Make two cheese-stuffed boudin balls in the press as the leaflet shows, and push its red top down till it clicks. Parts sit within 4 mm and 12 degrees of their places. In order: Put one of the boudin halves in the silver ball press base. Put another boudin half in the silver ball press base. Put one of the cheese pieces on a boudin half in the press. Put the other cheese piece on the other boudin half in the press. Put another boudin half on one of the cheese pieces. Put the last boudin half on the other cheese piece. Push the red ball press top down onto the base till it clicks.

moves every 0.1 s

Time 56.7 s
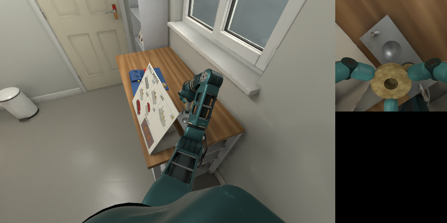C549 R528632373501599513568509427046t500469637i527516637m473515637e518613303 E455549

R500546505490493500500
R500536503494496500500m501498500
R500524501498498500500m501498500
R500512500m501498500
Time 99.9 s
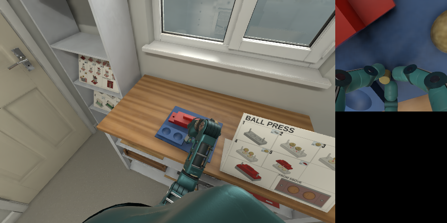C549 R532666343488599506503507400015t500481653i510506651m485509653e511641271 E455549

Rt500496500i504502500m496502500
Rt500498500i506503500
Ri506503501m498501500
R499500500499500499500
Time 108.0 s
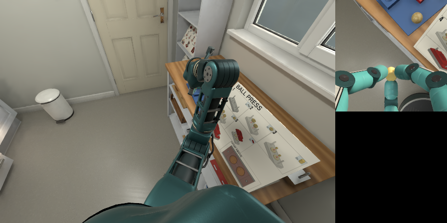C549 R529591363510586550552538424011t500486652i512507652m488507652e523611303 E455549

B428496555
B430496554
B431496552
B433496551
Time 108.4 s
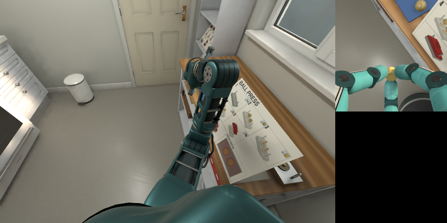C549 R529591363510586550552538424011t500486652i512507652m488507652e522611305 E455549

B435496549
B437496547
B439497545
B442497542
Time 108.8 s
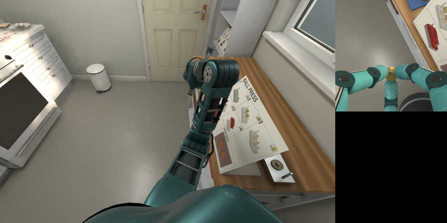C549 R529591363510586550552538424011t500486652i512507652m488507652e522611305 E455549

Ri496497498m503497498 B446497540
R500500501i496497498m503497498 B448497538
Ri496497498m503497498 B451498534
Ri496497498m504496498 B455498530
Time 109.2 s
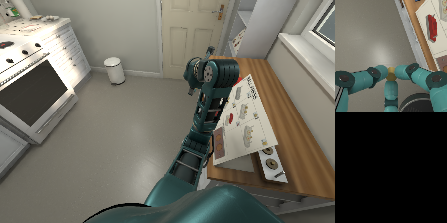C549 R529591363510586550552538424011t500486652i512507652m488507652e522611304 E455549

Ri496497498m504496498 B459498528
R500501501i496497498m504496498 B463499525
Ri496497498m503497498 B466499521
Ri496497498m503497498 B470499519
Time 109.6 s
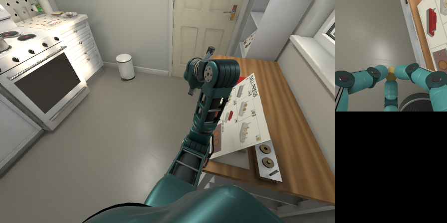C549 R529591363510586550552538424011t500486652i512507652m488507652e523611303 E455549

Ri496497498m503497498 B475499516
R500500500i496497498m503496498 B479500511
Ri496497498m503496498 B483500509
Rt500504498i496497498m503496498 B487500508
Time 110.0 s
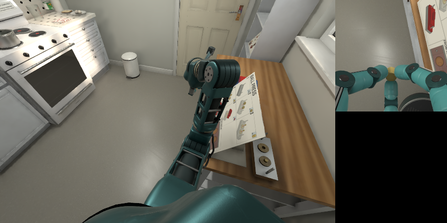C549 R529591362510586550552538424011t500486652i512507652m488507652e523611303 E455549

Ri496497498m503496498 B492500506
Ri496497498m503496498 B496500503
Rt500503499i496497498m503496498 B499500498
Ri496497498m503496498 B500500489
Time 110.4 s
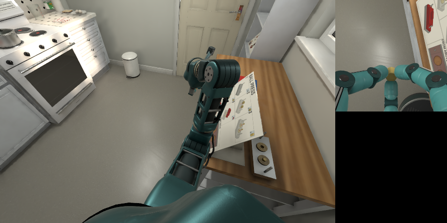C549 R529591362510586550552538424011t500486652i512507652m488507652e523611302 E455549

Ri496497498m503496498 B501500476
Ri496497498m503496498 B500500464
R502500500i496497498m503496498 B500500453
R502500500500501500500i496497498m503496498 B500500443
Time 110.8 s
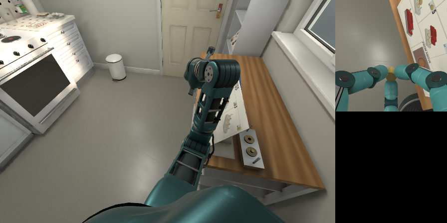C549 R529592363510586549552538423011t500486652i512507652m488507652e522611303 E455549

Ri496497498m503497498 B500500435
Rt500504498i496497498m503497498 B500500430
Ri496497498m503497498 B500500426
R501499499i496497498m503496499 B499500424
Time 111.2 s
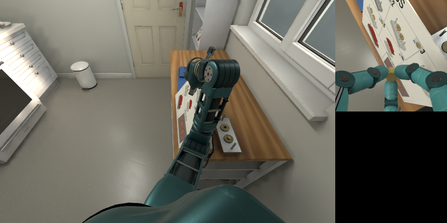C549 R530592363511586549552538423011t500486652i512507652m488507652e523611302 E455549

Rt500503499i496497498m503496499 B499500424
Ri496497498m503496499 B500500426
Ri496497498m504496498 B500500431
Ri496497498m503496498 B499500437
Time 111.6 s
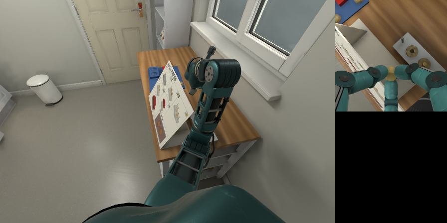C549 R530591362511586549552538423011t500486652i512507652m488507653e522611303 E455549

R499500500i496497498m503496498 B499500445
Rt500504498i496497498m503496498 B500500454
R499500500i496497498m503496498 B500500465
Ri496497498m503496498 B500500477
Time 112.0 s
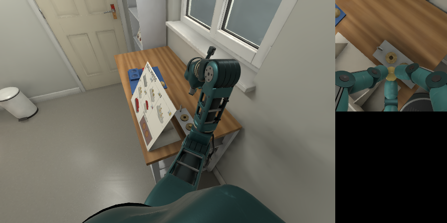C549 R530591362511586549552538423011t500486652i512507652m488507653e523611302 E455549

R498500500t500503499i496497498m503496498 B499500489
R498500500i496497498m503496498
Ri496497498m503496498
Rt500504498i496497498m503496498
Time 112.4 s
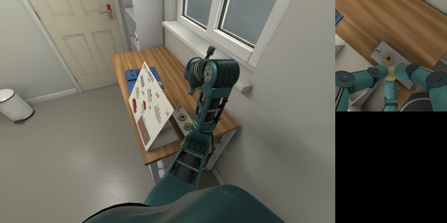C549 R529591363511586549552538423011t500486653i512507652m488507653e523611302 E455549

Ri496497498m503496498
Ri496497498m503496498
Rt500503499i496497498m503496498
Ri496497498m503496498
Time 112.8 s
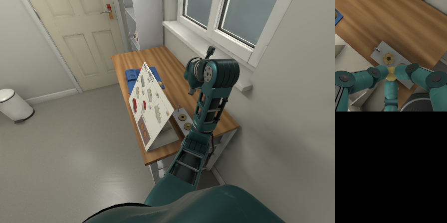C549 R529592363511586549552538423011t500486652i512507652m488507653e523611302 E455549

Ri496497498m503496498
Rt500504498i496497498m503496498
Ri496497498m503496498
R499507502498498499500i496497498m503496498
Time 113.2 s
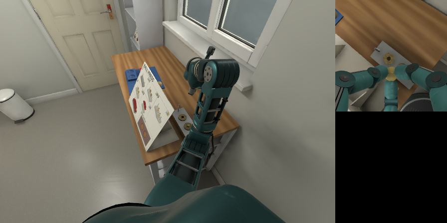C549 R529592363511586549552537423011t500486652i512507652m488507653e523611302 E455549

R498518506495496499500t500503499i496497498m503496498
R496530510492493499500i496497498m503496498
R494540514489491498500i496497498m503496498
R494546516487490498500t500504498i497497498m503496498
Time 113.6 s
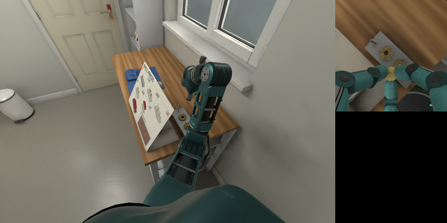C549 R527607367508592537561525425011t500486653i512507652m488507653e520614302 E455549

R494547517487489499500i497497498m503496498
R494548517487489500500i497497498m503496498
R495548517486490500500i496497498m503496497
R495548517487491501500i496497498m504496497
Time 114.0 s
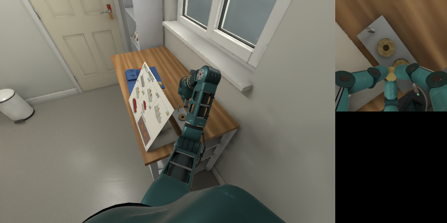C549 R525628374503598518573510432011t500486652i512507652m488507652e517614303 E455549

R495548516487492501500t500503499i496497498m503496498
R496547514489493501500i496497498m503496498
R497546512491494502500i496497498m503496498
R498538508494496501500t500504498i496497498m503496498
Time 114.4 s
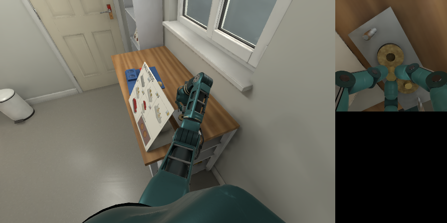C549 R523649379500600501579501439011t500486653i512507652m488507652e516608307 E455549

R500527503i497497498m503496498
R500514501500500500500i496497498m503496498
R500505500i496497498m503496498
Ri496497498m503496498
Ri496497498m503496498
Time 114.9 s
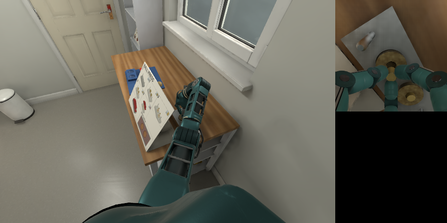C549 R523655380500600500580500440011t500486652i512507652m488507652e515607308 E455549

Ri496497498m503496498
R500503500i496497498m503496498
R500508501i496497498m503496498
R500510501i496497498m503496498
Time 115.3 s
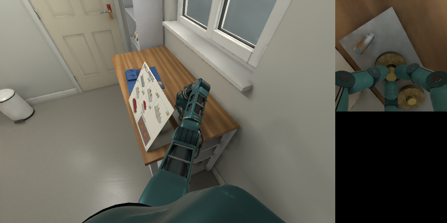C549 R523657380500600500580500440011t500486652i512507652m488507652e515608308 E455549

R500509501i496497498m503496498
R500506500i496497498m503496498
Ri496497498m503496498
Ri496497498m503496498
Ri496497498m503496498
